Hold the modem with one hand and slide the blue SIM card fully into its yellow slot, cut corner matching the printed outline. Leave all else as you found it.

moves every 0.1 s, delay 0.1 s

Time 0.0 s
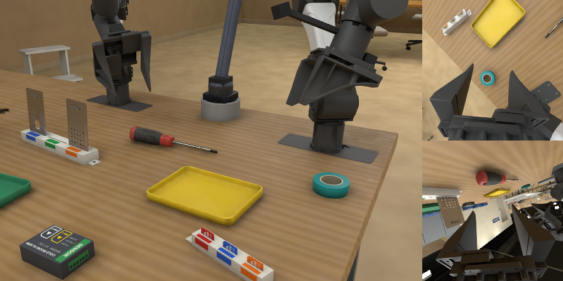C523 R458562475542549423590493544075 L536551419462585463496538592075

hold
L502499495502502496500
L505497486504505491493
L506496473507509483500
L505497460509512476492
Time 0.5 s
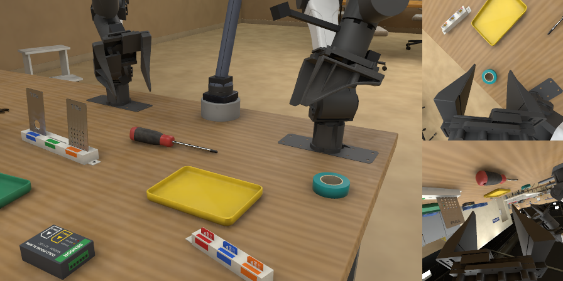C523 R458562475542549423590493544075 L537551416466588466501536593068

L499501448508516471500
L492505439507517467493
L484511437505519466500
L476515440503519467493
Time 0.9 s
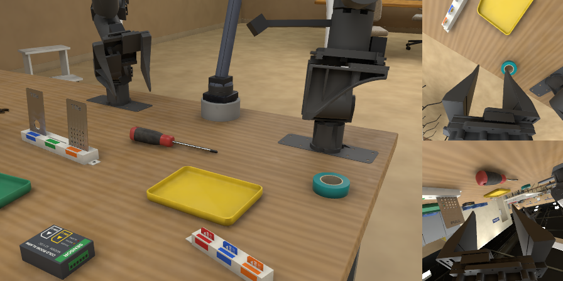C523 R458562475542549423590493544075 L536551397494597476527525593053

L468518445501519468500
L460522450498519469493
L453525455496520471500
L450528462496519473492
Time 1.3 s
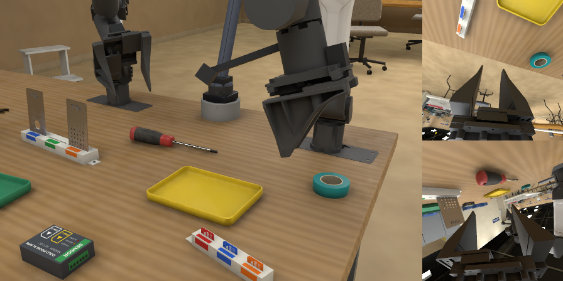C523 R458562475542549423590493544075 L524557376523593471551514585039

L451528471496517476500
L456527479496515479493
L464522489497513482500
L471517495498512486500
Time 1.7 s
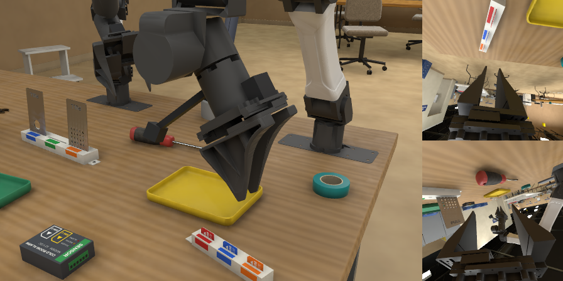C523 R458562475542549423590493544075 L507566365540582458566507575024

L481512498499509490500
L490507500
hold
hold
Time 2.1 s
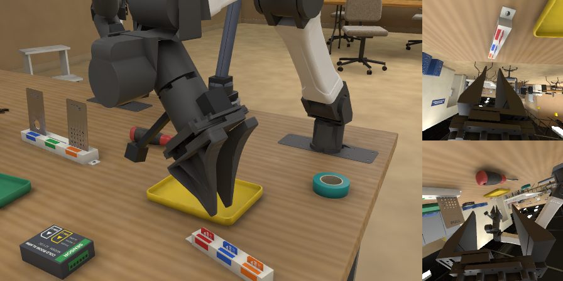C523 R458562475542549423590493544075 L501570364543577453572501569024

hold
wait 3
L505509499499501500492
L508518498498502502500
L510525499497503503500
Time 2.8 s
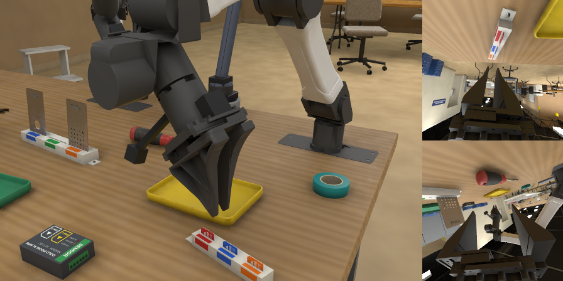C523 R458562475542549423590493544075 L501571364543577452573502568016

L509525500497503503500
L506522499
L503520500
L501512500
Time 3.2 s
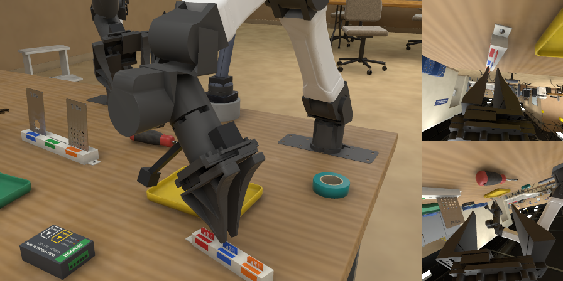C523 R458562475542549423590493544075 L504581364540576449575505566016

hold
L501502500
hold
hold
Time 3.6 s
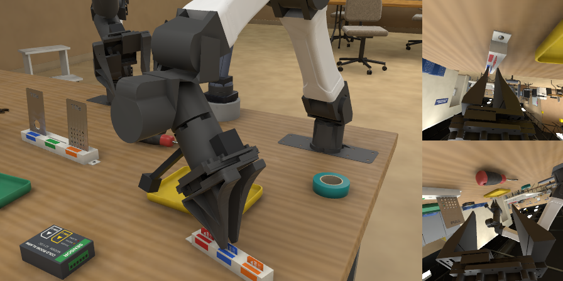C523 R458562475542549423590493544075 L504582364539576448575506566016

L500503500501500500500
hold
L501502500
hold
hold
L500502500501500500484
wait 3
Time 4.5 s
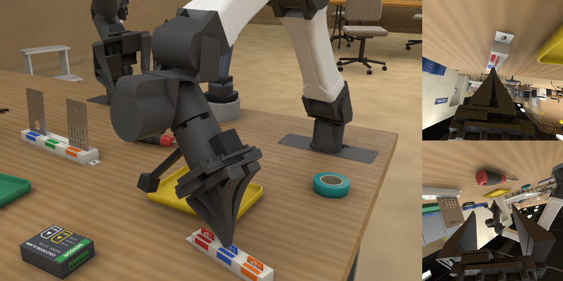C523 R458562475542549423590493544075 L503582363539576448575507566000

hold
L502503502
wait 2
R502492493499498500500 L499489503501500500500
R505484484497497500495 L496475504501502501500
R507475475495495500500 L493465508506509500500
R507470468494494501494 L489463514511517500500
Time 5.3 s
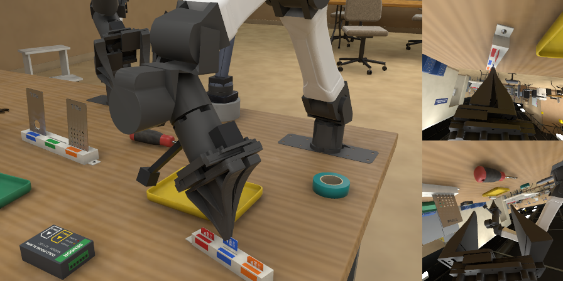C523 R459559472543548424589494546070 L503578364538577448575507565000

R507468463493492501500 L487468517516526500500
R506467459492491501494 L487474518518531500500
R506468454491491501500 L487479519518535500500
R506470450491491502495 L486481519517536501500
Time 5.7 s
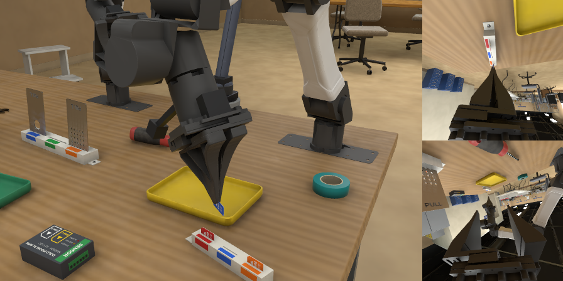C523 R461549460550542424584499554058 L499568370525586454591496541000

R506474447491491502500 L487484518515538502500
R505478445490491502495 L488487516513539504500
R503482445490491502500 L490492515512540504500
R502485444490492503494 L489495512509539505500
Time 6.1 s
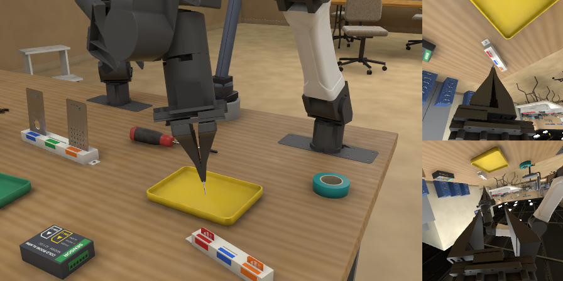C523 R463540442557535426577507563048 L495565376505593465600494496000

R500489443490492503500 L489497510507539506500
R498493441489492503495 L488498508504540508500
R494498440489491503500 L488499508503540509500
R492504441489491503495 L487500507501540509500
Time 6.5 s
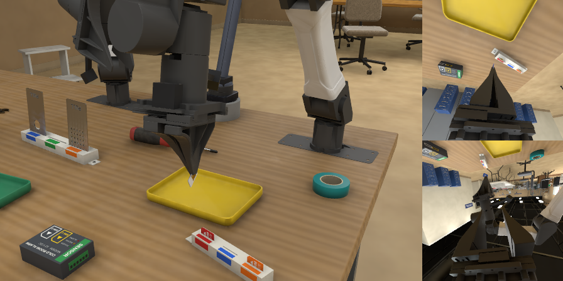C523 R463536423563528428571518569037 L491564379484596476587502451000

R492512446489492503500 L486499505499540510500
R493520453490493503494 L486498504497540511500
R493527460491494502500 L485497503495539512500
R493531466492494502495 L484496503494538513500
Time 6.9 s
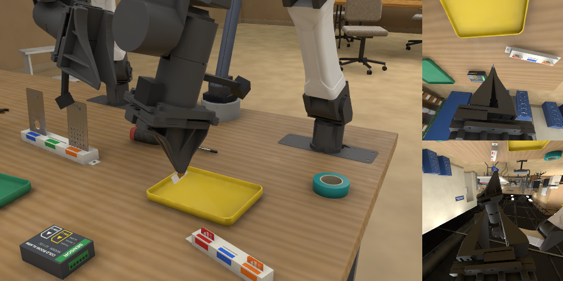C523 R460540405569521431563529572026 L486564381464593488555510417000

R492529471493495502500 L483495503492538514500
R492525477494496502495 L482493502490538515500
R493520482495497502500 L481492501488537516500
R495517486496497501500 L480490501487536517500
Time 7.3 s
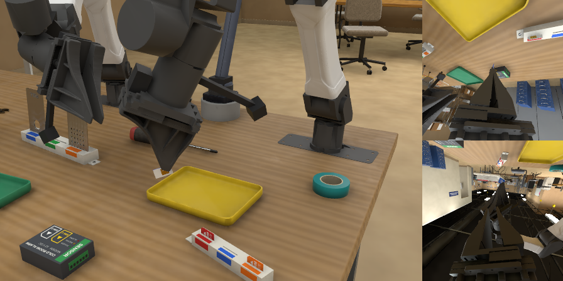C523 R458550396572518433559536573016 L481563382447585500511507401000

R497512491497498501500 L480489501486534518500
R498507495 L479487502485533519500
L479486503484532519500
L479485504484530519500
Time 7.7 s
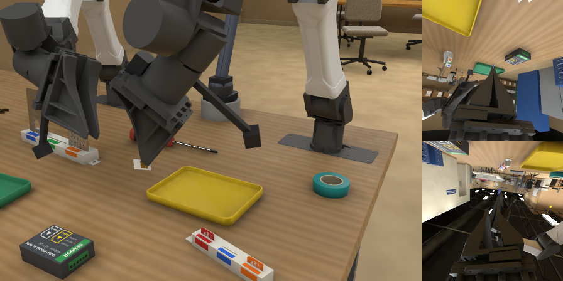C523 R457554394573517434557538573016 L474560383433573512472489405000

L482484504485526518500
L485484503486522517500
L488486503488517514500
L491488503491513511500
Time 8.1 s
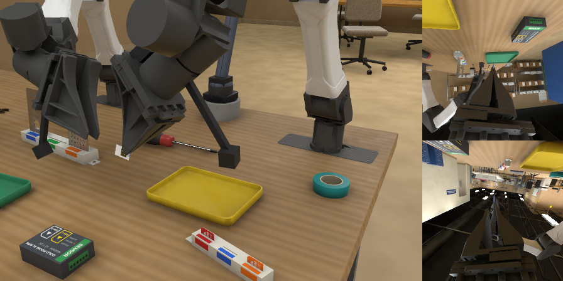C523 R457554394573517434557538573016 L468555384424561522449466421000

L495492502
hold
hold
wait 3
R507499495500497499497
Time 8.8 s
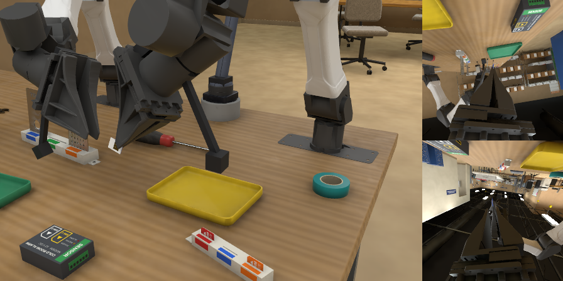C523 R457554394573517434557538573016 L466553385422558525446459427000

R515499491500495499500
R517499487500495498500
R519501487501495498500
R518503487
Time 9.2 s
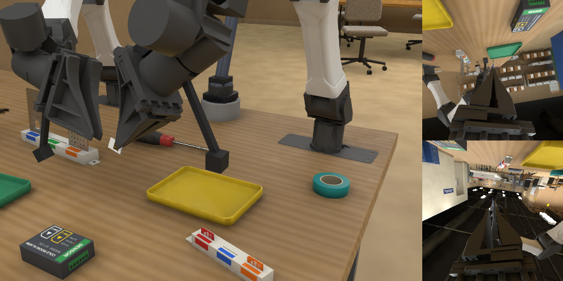C523 R461553391576515437554538575013 L466554385422558525446459427000

R516504488501498500500
R511503491
hold
hold
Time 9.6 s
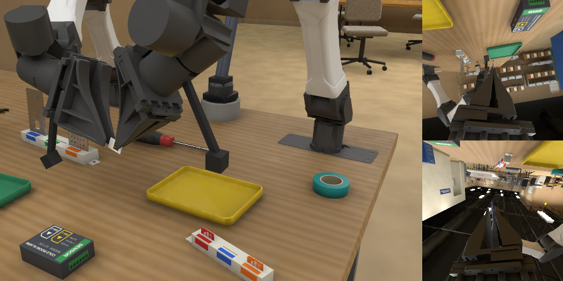C523 R465554387578515439553537576013 L466553385422558525446459427000

R501502499
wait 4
R502504498
R502504498501501499500
R502504499
hold
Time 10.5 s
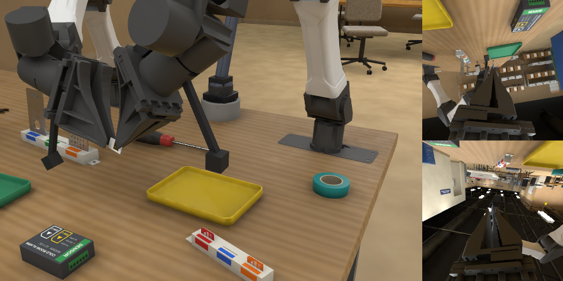C523 R465554387577515439553537576013 L466553385422558525446459427000

hold
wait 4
R501505500501500500487
hold
hold
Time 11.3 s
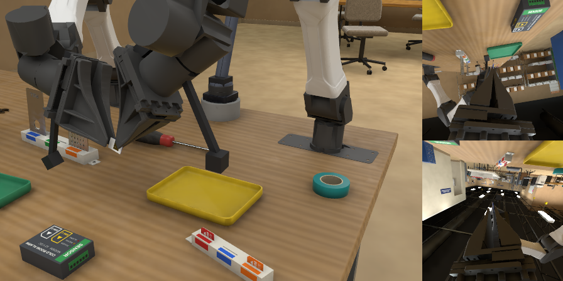C523 R465553387578515439553537576000 L466553385422558525446459427000

hold
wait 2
L500497500499501501514
hold
hold
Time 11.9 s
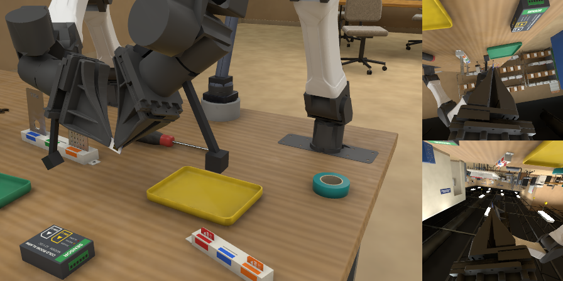C523 R466553387578515439553537576000 L466554385422558525445458427013

hold
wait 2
L510489495
L517483488499500500500
L511492472500497496500
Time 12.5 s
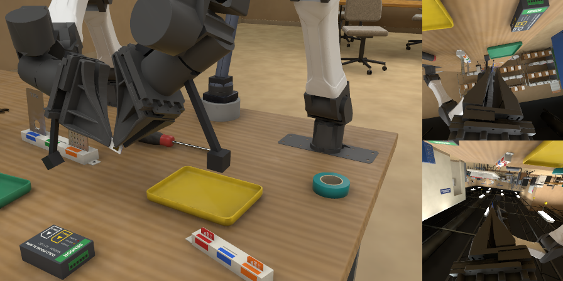C523 R466553387578515439553537576000 L467552384422558526445458427014

L495507459501494491523
L478527453502492487500
L472540454503491485537
L473545465504491485500
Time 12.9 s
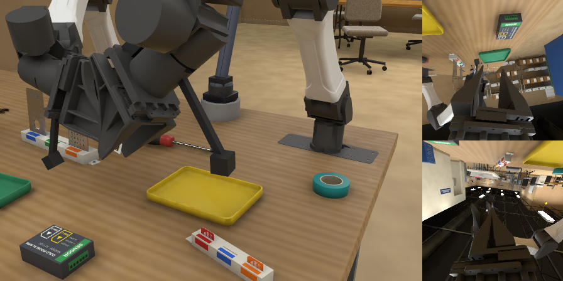C523 R466553387578515439553537576000 L465553370426564520447462424048

L477543475503492487516
L483536483503493490500
L488529488502495492500
L494520493
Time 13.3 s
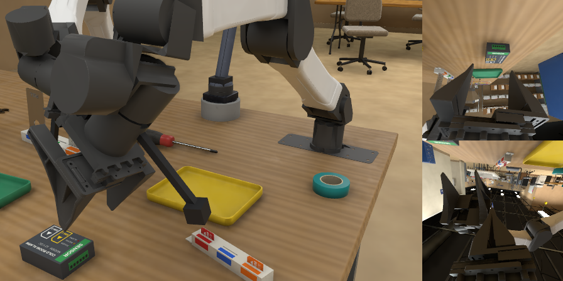C523 R466553387578515439553537576000 L457566361433573514450470419075

hold
L500508501
hold
hold
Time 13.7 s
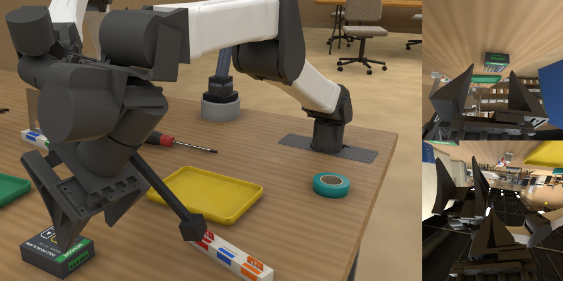C523 R466553387578515439553537576000 L456570360435575514450472418075

hold
hold
hold
hold
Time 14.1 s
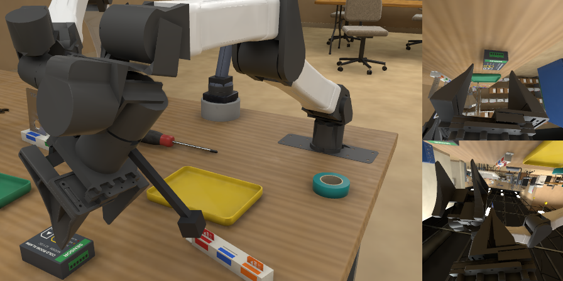C523 R466553387578515439553537576000 L456571360436575515450474418075

hold
hold
L495501500496500502500
L492509502494501504500
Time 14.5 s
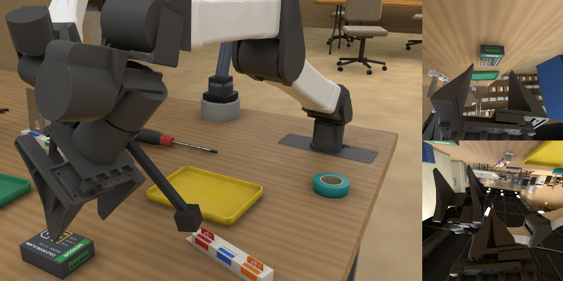C523 R466553387578515439553537576000 L456571360436575515450473418075

L490515505494501505500
L489516506495501504500
L489516504
L491515502
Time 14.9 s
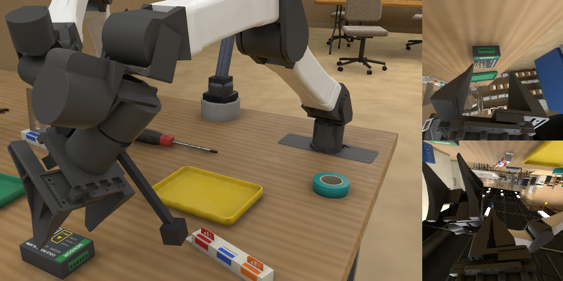C523 R466553387578515439553537576000 L453577362433573512450468420075

L495506501
L499505502
L502509505501500498500
L503512506
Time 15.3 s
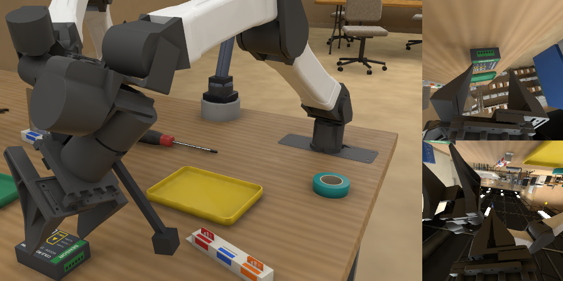C523 R466553387578515439553537576000 L450577360430571509452463421075

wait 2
L505507506503500496500
L503495503502500497500
L503495506504499496500
L500497506503499496500
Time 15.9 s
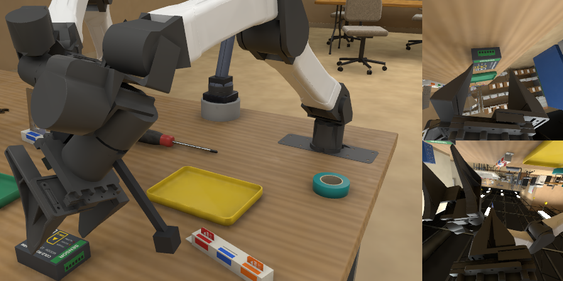C523 R466553387578515439553537576000 L450575360430571509452462421075

L501499505503499497500
L500499503501500498500
hold
hold
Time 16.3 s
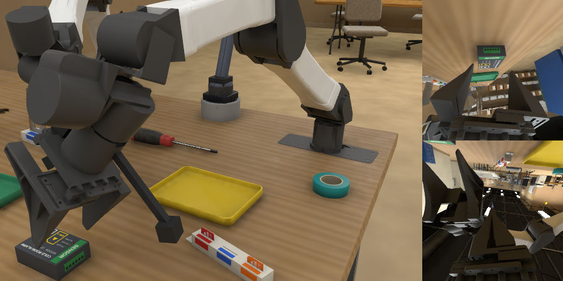C523 R466553387578515439553537576000 L450574362432573511451467419075

hold
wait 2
L500509499504500500500
L501516498508501500500
L499521499511501500500
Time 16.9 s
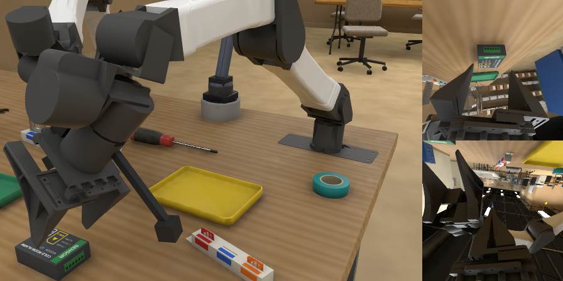C523 R466553387578515439553537576000 L450574361432572512451467419075

L500524499512501499500
L500524500511501498500
L501521501510501498500
L501515502
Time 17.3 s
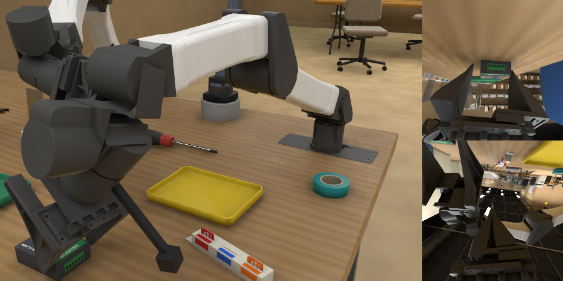C523 R466553387578515439553537576000 L449580360432570521450476417074

hold
hold
hold
hold
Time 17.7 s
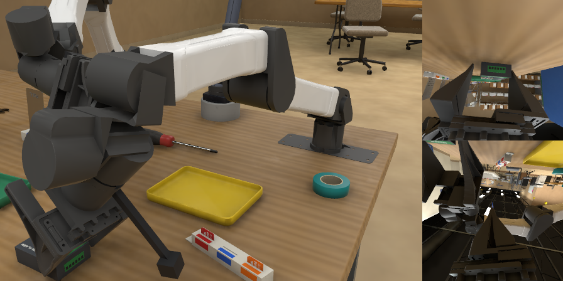C523 R466553387578515439553537576000 L448578359430568521451474417075

hold
L506521506506500495460
L505518505505500496460
L505518506504501496460
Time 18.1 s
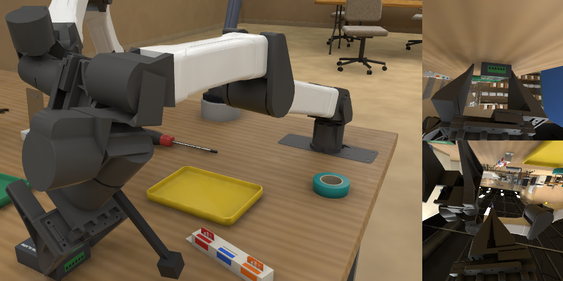C523 R466553387578515439553537576000 L449579360431568523450477416061

L504517504503501496460
L502512502501500497490
L503512502502500497490
L503510500501500498490
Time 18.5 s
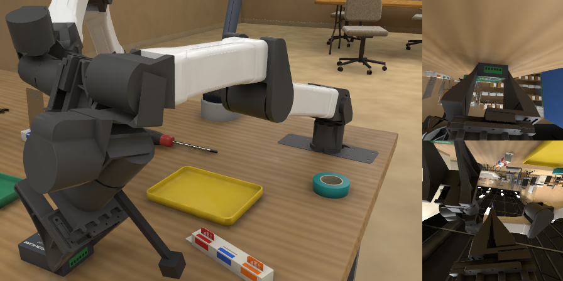C523 R466553387578515439553537576000 L449582361432569525449481416055

hold
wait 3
R497502499505503497500 L500490500498500501500
R493499500509506494500 L501480502498500502500
R493501501517510489500 L503471503499497502500
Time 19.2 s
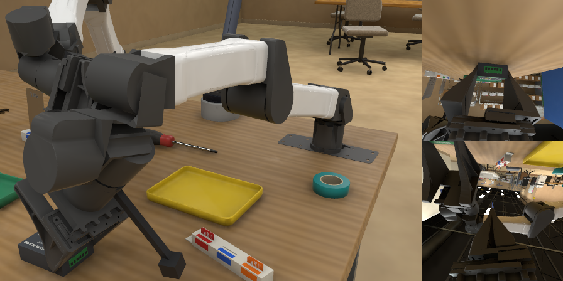C523 R465553387577515438554536576000 L450584362433570526449483416055

R491502501522513486500 L500462502499495504500
R489501501526516482500 L501459500502491504500
R489498501527518480500 L502461503504489504500
R490496502528520479500 L503471504509486502500
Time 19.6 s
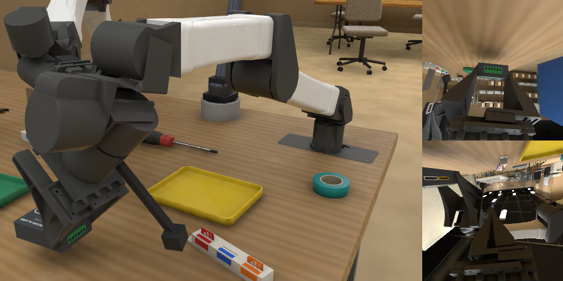C523 R463556387571520432567508573000 L452577364432569525454486412055

R491495502528520478500 L505481505513483501500
R491495502527521477500 L504483504516481501500
R491495502526521477500 L504485505517481501500
R491494501525522476500 L502482506517481501500
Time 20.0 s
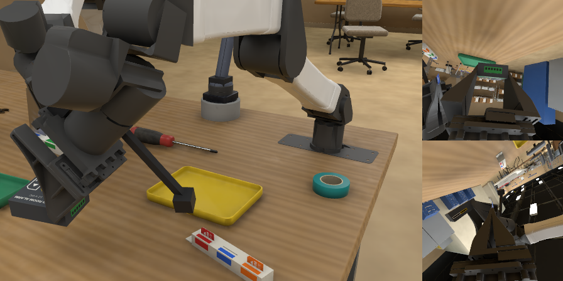C523 R460556388561527425579467552000 L455571366429567522471500404055

R490493500524523476500 L501483508517482501500
R489492499523524476500 L501482508516483501500
R488490498522524476500 L501483508515484502500
R488490498521525476500 L501483506514486502500
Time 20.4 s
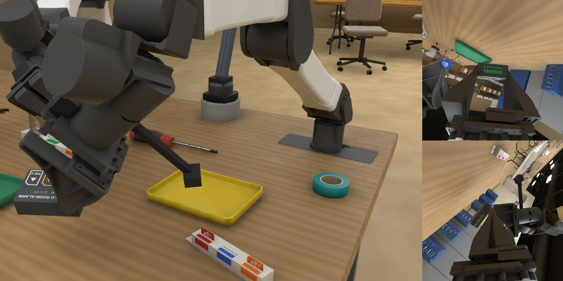C523 R457556389548535420574435516000 L456568369426565519493522403055

R488489497520525475500 L501484506512488502500
R487490496519526475500 L500486505510490502500
R486490495517526476500 L500490506509492502500
R486491495514524479500 L499491503506495502500
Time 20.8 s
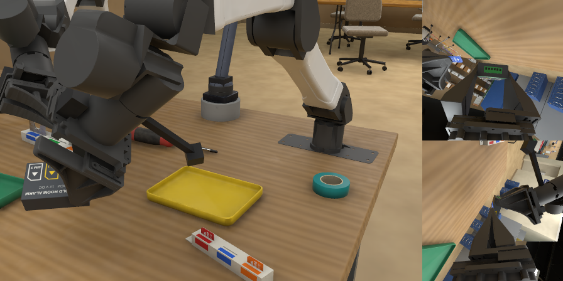C523 R453554388536543417551417479000 L457565371424562517509536407055

R487491496511521482500 L499492502
R489492497508517485500
R491492498506513489500
R493493499503508493500
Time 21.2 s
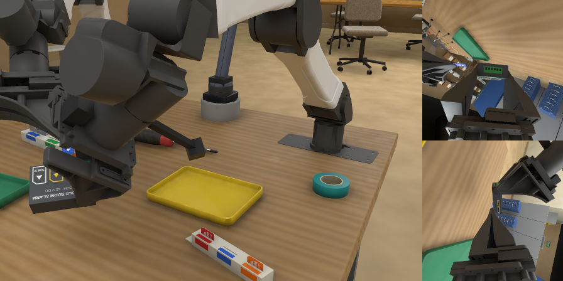C523 R449553387525549417523413456000 L457564371423561517513541410055

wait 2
R498497500
hold
R497496500500502500500
R497496500
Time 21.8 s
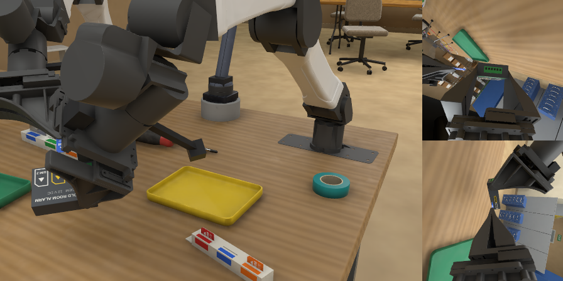C523 R448553387523550417515413452000 L457564371423561516513541410055

hold
hold
R499501492500500498500
R500506484500500496500
R503509479
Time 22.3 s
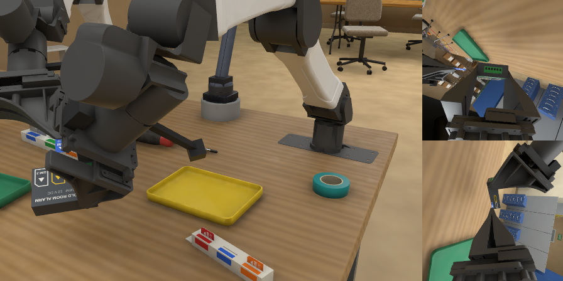C523 R448553386523550417514414452000 L457564371423561516513541410055

R506511481
R503509488
hold
R502504498
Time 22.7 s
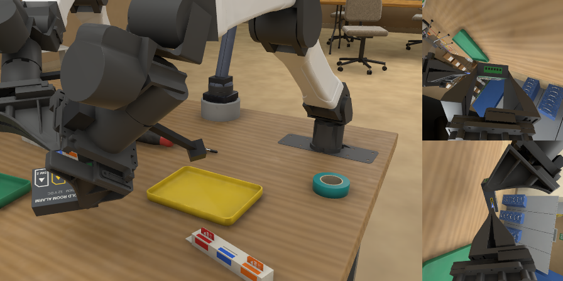C523 R449555380524549416512413452000 L457564371423561516513541410055

hold
hold
L499495501500500502500
hold
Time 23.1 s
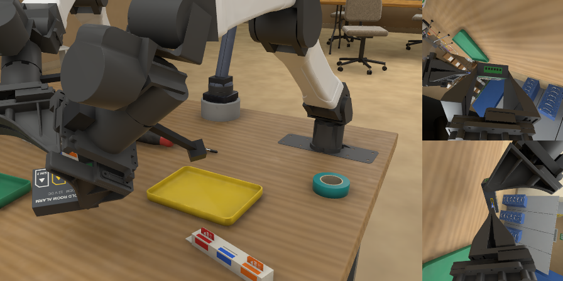C523 R449555380524549416512413452000 L457564371423561517513541410055

hold
hold
R504502499501499499500
R505502500
R505501500501498499500
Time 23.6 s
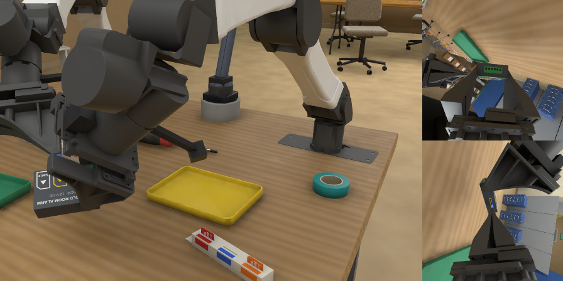C523 R449555380524549416511413452000 L457565372423562517514542410055

R504502500
R503502500501499499500
R502502500
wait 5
R501504499
R500505499502500500500
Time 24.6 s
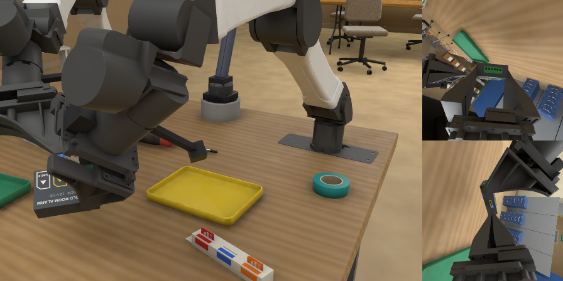C523 R450555380526549417511413452000 L457565372423562517514542410055

R502505500
R501504500502500500500
hold
hold
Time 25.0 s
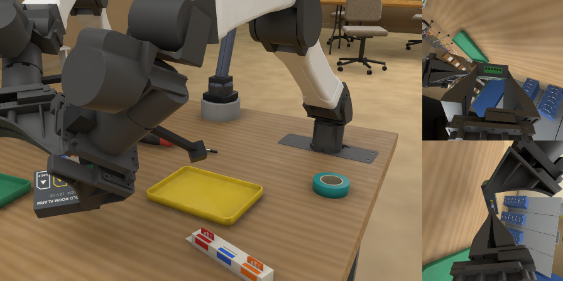C523 R450556380526550418511414451000 L457565372423562517514542410055

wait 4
R500503498
R501504497
R503504496
R501504496
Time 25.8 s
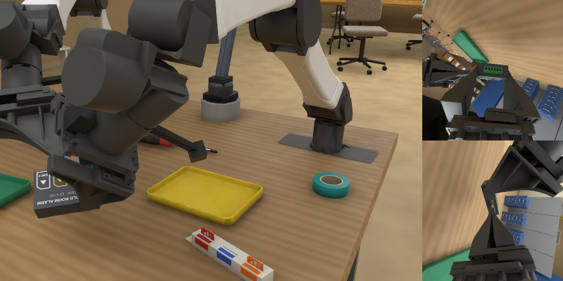C523 R450557379526551418511414450000 L457565372423562517514542410055

R501503495
R502503494
hold
R500503496
